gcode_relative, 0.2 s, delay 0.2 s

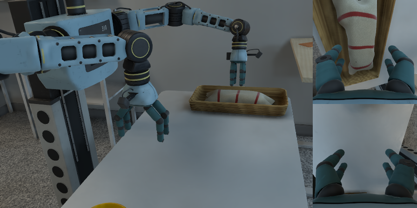R 382 -269 176, 0 0 -100, -100 1 0, 91, tips 19 -53 131, 19 54 131, -19 54 131, -19 -54 131. L 555 319 107, 1 -27 -96, 2 -96 28, 104, tips 18 60 131, 19 -60 131, -19 -60 131, -19 60 131. Base. Camera 670 -853 530, -35 85 -40, 93 35 -9

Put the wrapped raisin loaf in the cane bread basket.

T1 G91 G1 X0.0 Y0.0 Z0.0 A0.0 B0.0 C0.0 S91.5
T2 G91 G1 X-24.5 Y-1.1 Z22.1 A0.0 B0.0 C0.0 S104.8
